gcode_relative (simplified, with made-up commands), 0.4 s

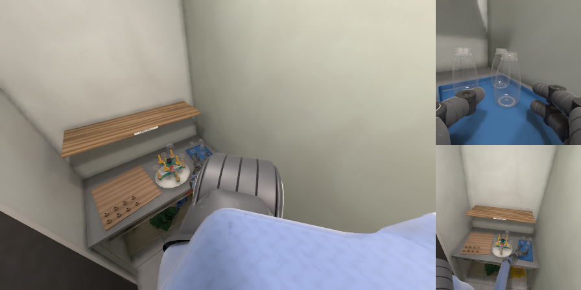R 453 -1057 840, 19 -98 -11, -98 -19 -1, 71, tips 0 -48 177, 15 46 178, -15 46 178. Base. Head -77 38. Camera 73 -93 1760, 18 -76 -62, -97 -23 0

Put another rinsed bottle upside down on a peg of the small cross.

G91 G1 X6.6 Y-35.7 Z-4.0 A0.0 B0.0 C0.0 S71.3
